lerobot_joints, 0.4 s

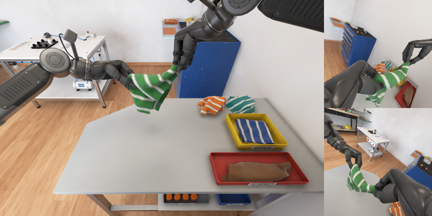R joints 126 35 -101 92 109 -59 38, 507 -47 369, -12 23 -97, 90 44 0, 0, tips 14 40 124, 20 50 125, 4 48 126, -13 48 121, -28 49 109. L joints 77 50 -60 93 119 -51 31, 515 93 306, -33 -81 -49, -93 37 0, 0, tips 16 -37 126, 22 -53 126, 5 -51 127, -13 -47 121, -27 -49 109. Torso joints 277. Base. Head 0 40. Camera 104 1 573, 73 0 -68, 0 -100 0
{"right_j1.pos": 126.4, "right_j2.pos": 34.6, "right_j3.pos": -101.1, "right_j4.pos": 92.5, "right_j5.pos": 108.9, "right_j6.pos": -58.6, "right_j7.pos": 37.7, "right_grip.pos": 0, "right_thumb_x.pos": 13.6, "right_thumb_y.pos": 39.8, "right_thumb_z.pos": 124.5, "right_index_x.pos": 20.2, "right_index_y.pos": 49.6, "right_index_z.pos": 125.4, "right_middle_x.pos": 4.2, "right_middle_y.pos": 47.5, "right_middle_z.pos": 125.5, "right_ring_x.pos": -13.0, "right_ring_y.pos": 47.5, "right_ring_z.pos": 121.5, "right_little_x.pos": -28.0, "right_little_y.pos": 48.9, "right_little_z.pos": 109.3, "left_j1.pos": 76.7, "left_j2.pos": 49.7, "left_j3.pos": -60.1, "left_j4.pos": 92.7, "left_j5.pos": 119.1, "left_j6.pos": -51.4, "left_j7.pos": 30.6, "left_grip.pos": 0, "left_thumb_x.pos": 15.8, "left_thumb_y.pos": -37.3, "left_thumb_z.pos": 125.8, "left_index_x.pos": 22.0, "left_index_y.pos": -52.8, "left_index_z.pos": 126.2, "left_middle_x.pos": 5.2, "left_middle_y.pos": -51.2, "left_middle_z.pos": 127.4, "left_ring_x.pos": -12.9, "left_ring_y.pos": -47.1, "left_ring_z.pos": 121.5, "left_little_x.pos": -27.2, "left_little_y.pos": -49.1, "left_little_z.pos": 109.5, "t1.pos": 277.2, "forward.pos": 0.0, "left.pos": 0.0, "turn_left.pos": 0.0, "pan.pos": 0.1, "tilt.pos": 39.9}

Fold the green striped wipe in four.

{"right_j1.pos": 127.5, "right_j2.pos": 33.1, "right_j3.pos": -101.4, "right_j4.pos": 91.8, "right_j5.pos": 107.5, "right_j6.pos": -60.8, "right_j7.pos": 35.3, "right_grip.pos": 0, "right_thumb_x.pos": 17.0, "right_thumb_y.pos": 63.1, "right_thumb_z.pos": 114.7, "right_index_x.pos": 19.5, "right_index_y.pos": 37.3, "right_index_z.pos": 120.5, "right_middle_x.pos": 4.8, "right_middle_y.pos": 40.9, "right_middle_z.pos": 122.1, "right_ring_x.pos": -13.0, "right_ring_y.pos": 47.4, "right_ring_z.pos": 121.5, "right_little_x.pos": -27.9, "right_little_y.pos": 48.8, "right_little_z.pos": 109.4, "left_j1.pos": 75.6, "left_j2.pos": 49.4, "left_j3.pos": -60.0, "left_j4.pos": 93.0, "left_j5.pos": 119.2, "left_j6.pos": -50.4, "left_j7.pos": 30.4, "left_grip.pos": 0, "left_thumb_x.pos": 17.1, "left_thumb_y.pos": -65.2, "left_thumb_z.pos": 114.8, "left_index_x.pos": 19.4, "left_index_y.pos": -38.8, "left_index_z.pos": 120.2, "left_middle_x.pos": 5.0, "left_middle_y.pos": -40.5, "left_middle_z.pos": 122.1, "left_ring_x.pos": -12.7, "left_ring_y.pos": -46.5, "left_ring_z.pos": 121.2, "left_little_x.pos": -27.2, "left_little_y.pos": -49.1, "left_little_z.pos": 109.5, "t1.pos": 277.2, "forward.pos": -0.1, "left.pos": 0.0, "turn_left.pos": 0.0, "pan.pos": 0.1, "tilt.pos": 39.9}
